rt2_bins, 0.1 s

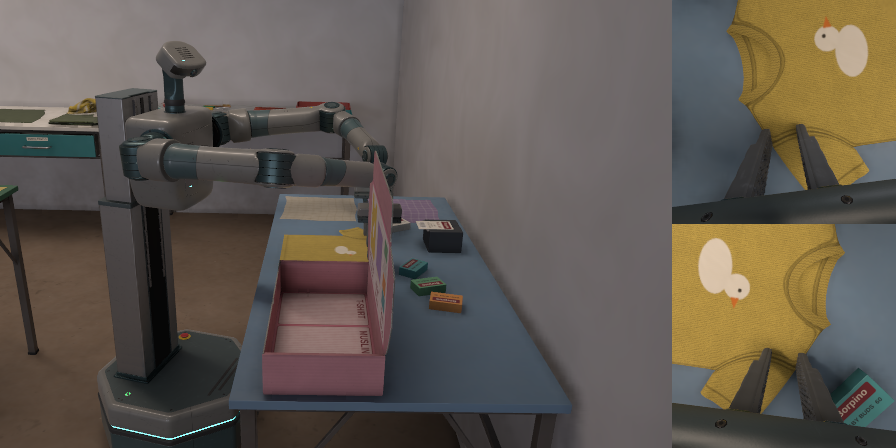R 737 -32 32, -2 6 -100, 96 28 0, 33. L 681 162 31, 4 -13 -99, -96 -27 0, 33. Base. Camera 1037 -1705 752, -24 91 -34, 97 26 3

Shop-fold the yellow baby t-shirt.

0 128 128 128 128 128 128 189 128 128 128 128 128 128 189 128 128 128
